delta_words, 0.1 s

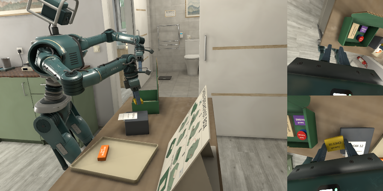R -57 395 1132, 15 99 4, 23 1 -97, 54. L -43 339 1561, -2 94 -34, -1 -34 -94, 24. Base. Camera 522, -2 31 95, 100 6 0

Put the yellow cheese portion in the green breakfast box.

R right 24 down 3 away 59 cw 6 tipright 1 close 10 L right 0 tipaway 0 B500500500
